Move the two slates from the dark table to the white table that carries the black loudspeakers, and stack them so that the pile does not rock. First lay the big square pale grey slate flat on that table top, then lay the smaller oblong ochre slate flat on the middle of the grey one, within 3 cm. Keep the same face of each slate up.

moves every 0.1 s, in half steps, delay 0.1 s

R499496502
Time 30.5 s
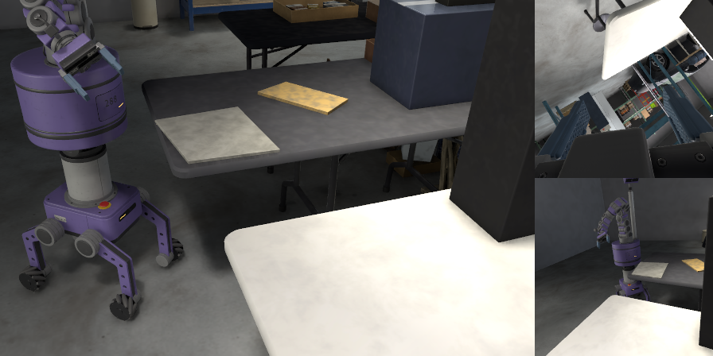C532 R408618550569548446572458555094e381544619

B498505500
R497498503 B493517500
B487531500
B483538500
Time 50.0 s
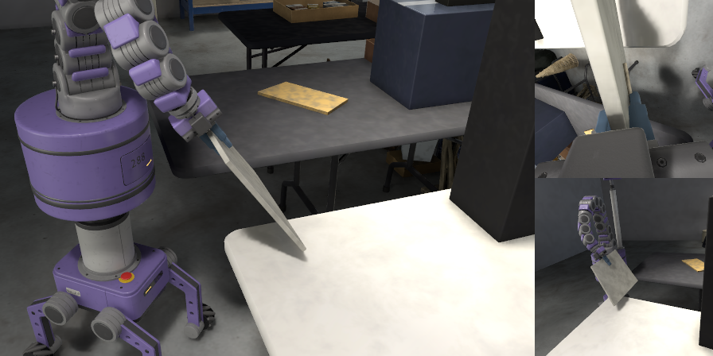C532 R482637503551582524422557473016e429535515

B524472501
B520478500
B515483500
B510488500
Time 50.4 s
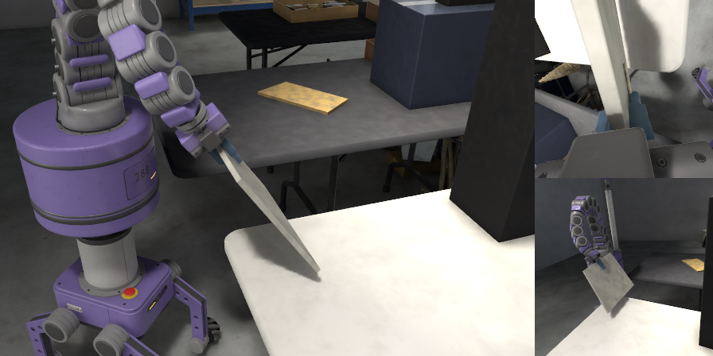C532 R488637486552582524422557473016e435534497

B505494500
hold
hold
R498482506503500490500
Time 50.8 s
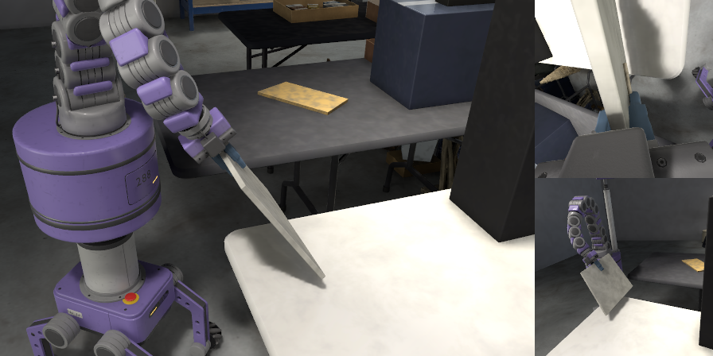C532 R489637484552582524422557473016e436534496

hold
hold
hold
hold
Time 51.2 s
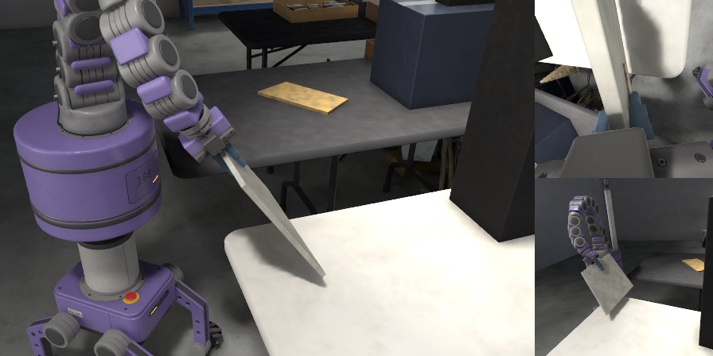C532 R489637485552582525422557473016e436535495

hold
hold
hold
R507486492
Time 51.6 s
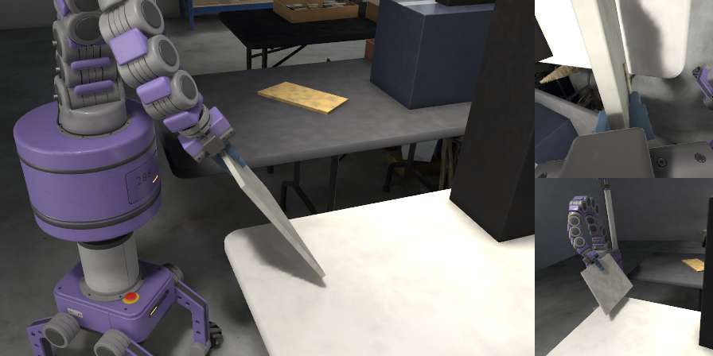C532 R489637484552582525422557473016e436535494

R520490480
R537496460505504491500
R547498448501508490500
R550498448502508489500
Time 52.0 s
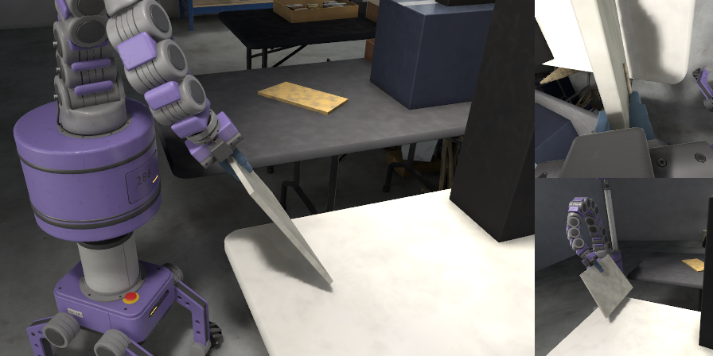C532 R494639479551582526422557474016e440537491

R550496448503504490500
R548498447502506491500
R550494445501508490500
R548494447
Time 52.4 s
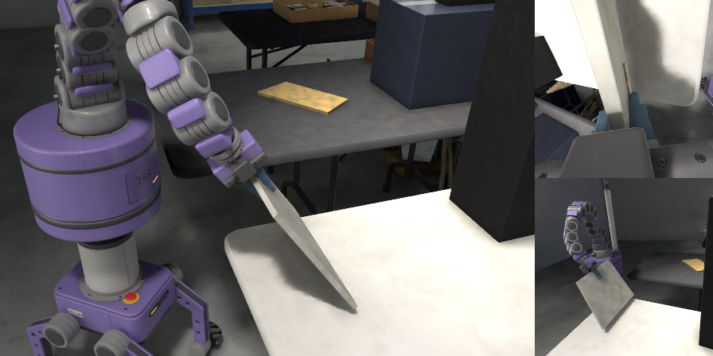C532 R506642467552582524421557476016e449544483

R545494451501506490500
R530496465
R517500477502506489500
R497502492505502485500
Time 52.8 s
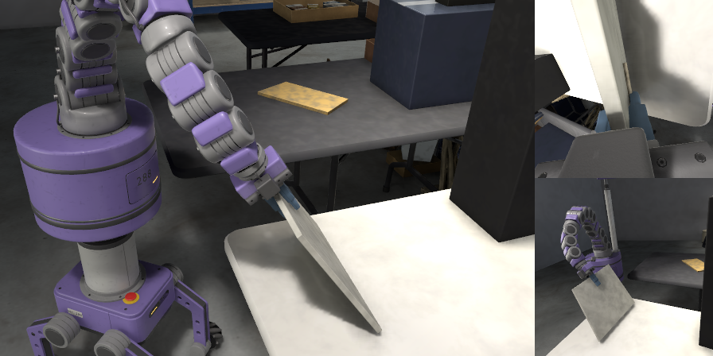C532 R516646457553582521421557479016e454551477

R481506497507500480500
R464512493508500472500
R454520489510500467500e442546445
R451526490510500464500e435560441
